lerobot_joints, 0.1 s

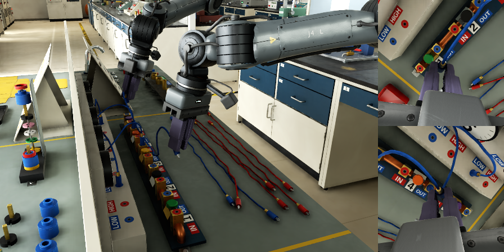R joints -4 29 -31 103 -27 -69 15, 388 -198 170, 31 -5 -95, 73 -63 26, 11. L joints -16 18 -14 107 -36 -70 -3, 343 191 170, 22 -5 -97, -84 -51 -17, 11. Torso joints 737. Base. Camera 535 837 493, -29 -87 -39, -95 32 0
{"right_j1.pos": -3.8, "right_j2.pos": 29.2, "right_j3.pos": -31.1, "right_j4.pos": 103.2, "right_j5.pos": -26.9, "right_j6.pos": -68.6, "right_j7.pos": 14.8, "right_grip.pos": 12, "left_j1.pos": -15.6, "left_j2.pos": 18.4, "left_j3.pos": -14.2, "left_j4.pos": 107.2, "left_j5.pos": -35.7, "left_j6.pos": -70.0, "left_j7.pos": -3.3, "left_grip.pos": 12, "t1.pos": 736.9, "forward.pos": 0.0, "left.pos": 0.0, "turn_left.pos": 0.0}

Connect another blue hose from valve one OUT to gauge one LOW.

{"right_j1.pos": -1.9, "right_j2.pos": 28.3, "right_j3.pos": -36.5, "right_j4.pos": 101.8, "right_j5.pos": -17.6, "right_j6.pos": -63.1, "right_j7.pos": 17.2, "right_grip.pos": 0, "left_j1.pos": -18.6, "left_j2.pos": 18.2, "left_j3.pos": -9.4, "left_j4.pos": 107.1, "left_j5.pos": -37.5, "left_j6.pos": -60.1, "left_j7.pos": -1.2, "left_grip.pos": 0, "t1.pos": 737.1, "forward.pos": 0.1, "left.pos": -0.1, "turn_left.pos": 0.0}
